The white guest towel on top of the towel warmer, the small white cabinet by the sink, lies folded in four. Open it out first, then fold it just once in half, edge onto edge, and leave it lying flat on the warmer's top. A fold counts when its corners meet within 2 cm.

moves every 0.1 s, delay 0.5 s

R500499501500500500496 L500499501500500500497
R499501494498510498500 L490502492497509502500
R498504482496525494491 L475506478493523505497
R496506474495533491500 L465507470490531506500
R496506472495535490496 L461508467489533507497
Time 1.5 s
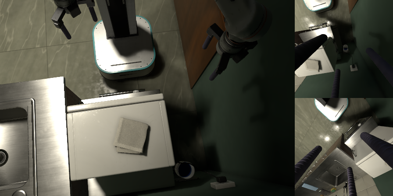C576 R439697368500600501599500514116e348640407 L562692328500600500599500514116e519627417

R496506473495535491500 L461508468490534507500
R496506473494536491495 L463508469490533507497e515514482
R497506473494536491500 L464508469489533508500e514517480
R496505473494535491496 L463509470488533508497e514520478
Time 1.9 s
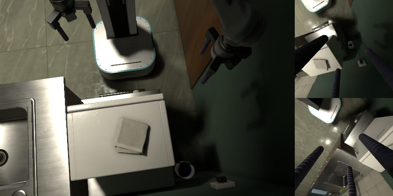C576 R438699363506600496599494489107e346641407 L555694322494600494599505491111e521628417

R496507473495534489500 L463511469485532506500
R496509474497534486496 L463514468482530504497
R496510474499533484500 L463515468480529503500
R496510474499531482500 L463516469479528502500
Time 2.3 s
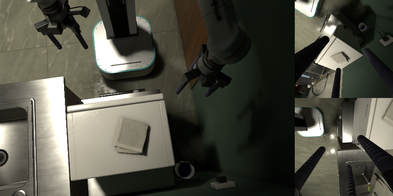C576 R436702350514597483577478440098e341646407 L538698307479597486581509442105e526631413

R496511475499530482495 L465515471480527502497
R497511476499530483500 L466515472481527503500
R497510476499529483496 L468515473480526503497
R497510477499528483500 L471516475480524502500
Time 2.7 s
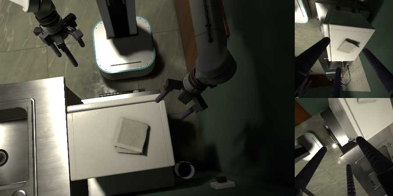C576 R434706336520593468524464410090e337651406 L520705290461589477538493408099e532640403

R497510478499528484495e495518490 L473515478480523501500
R497510480500527482500 L476515480477522500500
R497511481501526479496 L479517482475521500495e514530487
R498511484502525478500 L481517485475520500500e519533489
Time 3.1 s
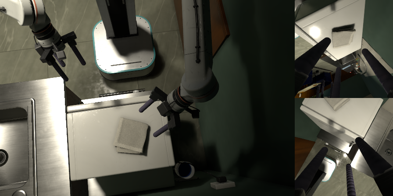C576 R432712324527586456472464411081e332658405 L504712277448580471499465406093e534651394

R500511487502524478500 L483515485475519500500e513537487
R500511488502522478496 L484515486475518500497
R499511488502521478500 L484516487476517500500
R498510488502521478495 L484514488479516499500
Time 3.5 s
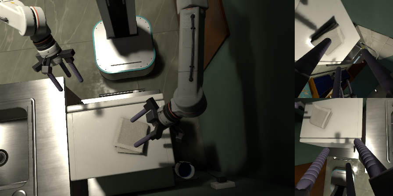C576 R431717315529580447434476429073e330664402 L494718268438571467472441424089e535660388

R499510489502520479500 L490508494487510499500
R498510489502520479500
R499507492502516483500 L501497503499500501500
R500502498501508492500
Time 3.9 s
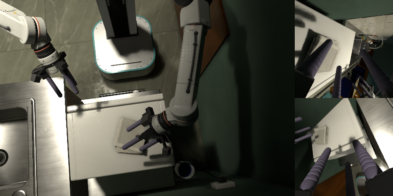C576 R430723307534570437408509461068e326674401 L485726260427557462453418468085e541678382

hold
R501499501
hold
hold
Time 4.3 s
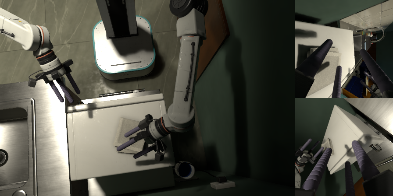C576 R429728302535562430408538488063e324680400 L483729257424553462450415482085e539683380

hold
R501498502 L501498505
R502498503
L502498504
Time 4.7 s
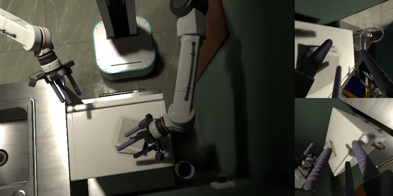C576 R429728302534562429409539490063e324680399 L483729257424553462450415482085e539684380

hold
hold
hold
L500505500500499501500
L500510498500498501503
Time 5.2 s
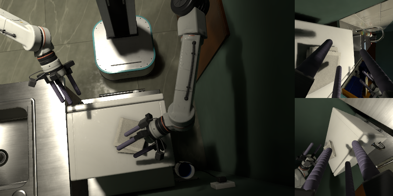C576 R429727302534562429409539490063e324680399 L483728258424553462450415482085e540683380

L500513498500498501500
L500511498500498501500
L500507500
hold
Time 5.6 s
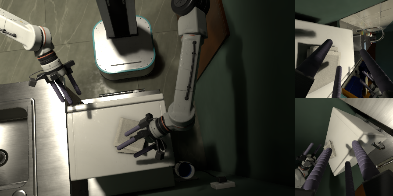C576 R429727302534562429409539490063e324680399 L483729258424553462450415481085e540682380

hold
hold
hold
hold
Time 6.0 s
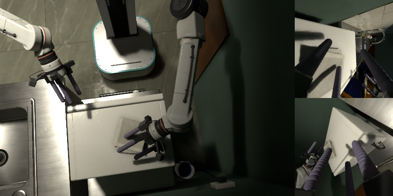C576 R429728302534562429409539490063e324680399 L482735256424552460452415480088e540687379

L501500502
L500502502
L500503503
L501504503
L501504502
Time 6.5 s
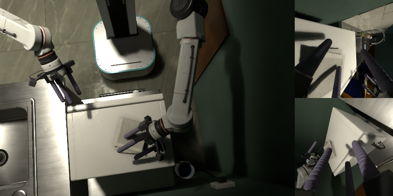C576 R429727302534562429409539490063e324680399 L482734256424552460452415480088e540686379

L501504502
L501504503
L501504503500500501500
L501505502
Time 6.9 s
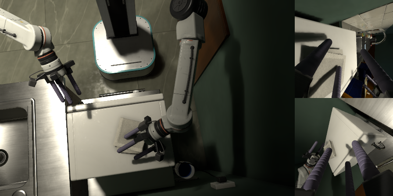C576 R429727302534562429409539490063e324680399 L482736256424552460452415480088e540687379

L501506502
L501499502
hold
L500500502
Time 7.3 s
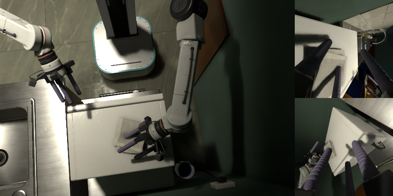C576 R429727302534562429409539490063e324680399 L482738256424551460453414479087e540688379

hold
hold
hold
L501500502501500500500
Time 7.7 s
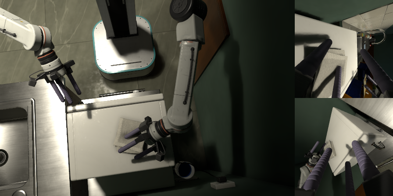C576 R429728302534562429409539490063e324680399 L482738256424551460454414479087e540689379

L501500502503500500490
L500501505503500500500
L499501507501500500480
L500501508
L500501508499500500488
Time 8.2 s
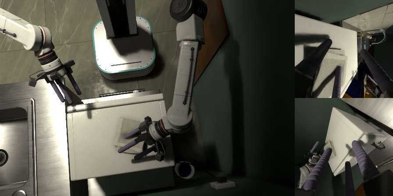C576 R429727302534562429409539490063e324680399 L482738256424551460453414479087e540689379

L500501508498500500500
L500501507498500499489
L500501508
L500501508499500499488
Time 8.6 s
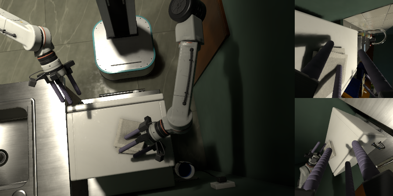C576 R429728302534562429409539490063e324680399 L482738257424552462454415476067e539689379

L500502508
L500502507499500500487
L500502508499500500500
L500502508499500500480
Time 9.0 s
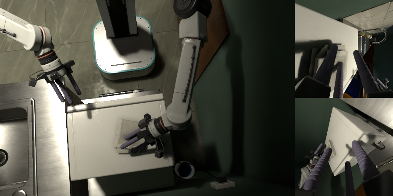C576 R429727302534562429409539490063e324680399 L482739259424552461453415478045e543686380

L499502508498500499500
L499501507
hold
hold
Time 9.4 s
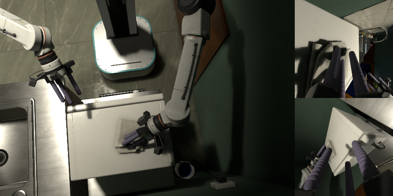C576 R429727302534562429409539490063e324680399 L481741262424552460453415479020e547682383

hold
L501498502
L501491504
L502484506501500501500
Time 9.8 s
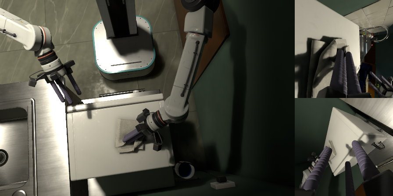C576 R429727302534562429409539490063e324680399 L481742265425552459452415480009e549680384

L502481507502500501500
L501480507502501501500
L501480507
L502482506501500501500
L502489505
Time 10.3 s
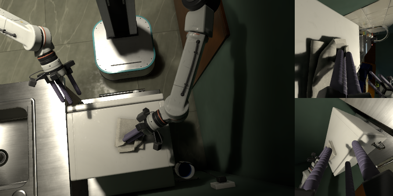C576 R429728302534562429409539490063e324680399 L481740265425552459452415480009e549679384

L501496503
hold
hold
hold
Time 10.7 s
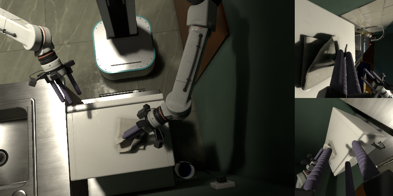C576 R429727302534562429409539490063e324680399 L481731268424552461453414478009e551674387

hold
hold
L501498501
hold
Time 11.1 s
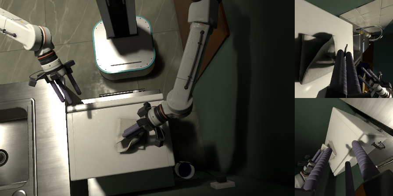C576 R429728302534562429409539490063e324680399 L481730268424552461453414478009e551673387

hold
hold
L499507496501500500500
L498516491
L498520488
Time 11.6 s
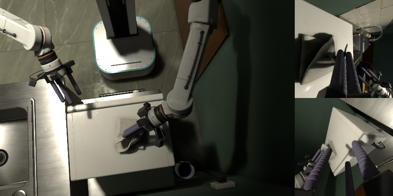C576 R429727302534562429409539490063e324680399 L481729268424552461453414478009e551673387

L499517488500499501511
L498509493
L498499498500500500529
L498492498
L497490496499500500523
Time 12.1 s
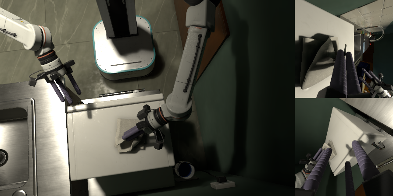C576 R429727302534562429409539490063e324680399 L481734265424552462453415477009e547680383

L497489494
L500487493500500500534
L507484493
L514483494
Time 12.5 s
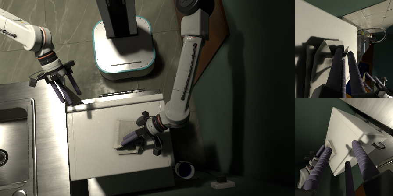C576 R429727302534562429409539490063e324680399 L480737261423552462454415476038e543683381

L511488497
L504495501
hold
hold
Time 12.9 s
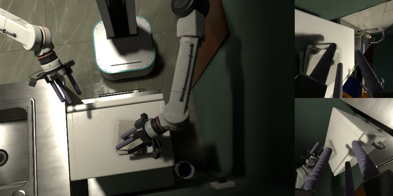C576 R429728302534562429409539490063e324680399 L479732258423552462454415477083e538686379

hold
hold
L501499504
hold
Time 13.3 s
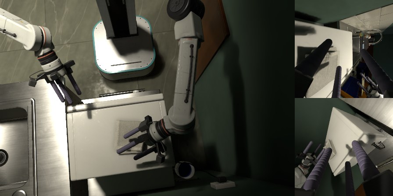C576 R429727302534562429409539490063e324680399 L482729256423552462454415477087e537687379

L502499504
hold
hold
hold
L498505502496497496490
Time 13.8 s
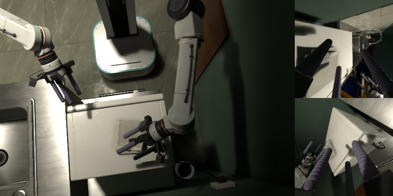C576 R429728302534562429409539490063e324680399 L482729256423552462454415477087e537687379

L496512502492495492486
L497512503491496492500
L500512502494497494500
L500510502497499497500
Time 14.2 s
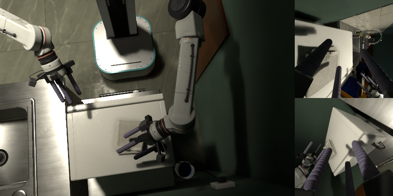C576 R429727302534562429409539490063e324680399 L483729256423552462454415477087e538686379

L499508504499501498500
L499506509501502498500
L497502514503504498500e495499499
L496501518505506498500e493500498
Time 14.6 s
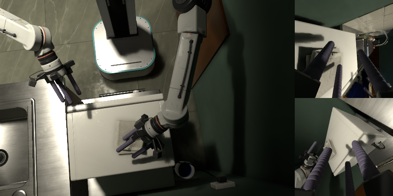C576 R429727302534562429409539490063e324680399 L481734256431555452446417483073e542678382

L495502519506507499500e492504496
L496503519508507499500
L496503518509507499500
L497502514507505499500
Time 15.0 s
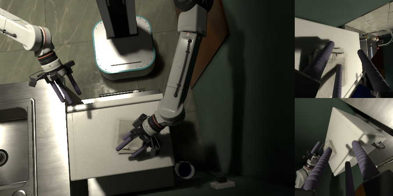C576 R429728302534562429409539490063e324680399 L480737258432557454443419484072e542677383

hold
hold
hold
L502498502498496500500
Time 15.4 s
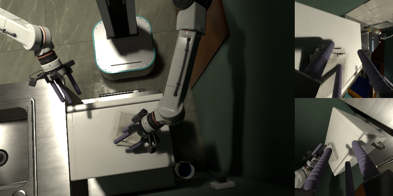C576 R429728302534562429409539490063e324680399 L478738265430562465440422482072e540677382

L504498501496492499500
L506497502496489498500
L507498502497487498500
L506498502498487499500
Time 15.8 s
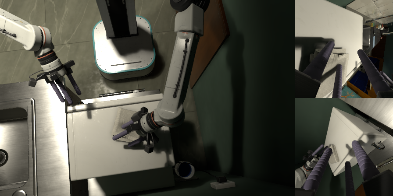C576 R429727302534562429409539490063e324680399 L477739268429564472439424480072e539678382

L506499501499489500500
L504495501501494501500
L502490501502499501503
L501490501502506500503
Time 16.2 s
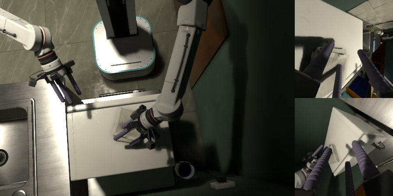C576 R429727302534562429409539490063e324680399 L479738268433564462440424476073e542671385

L501492500503511500503
L501497501504514500500
L501499502504514500500
L501500502503509500500
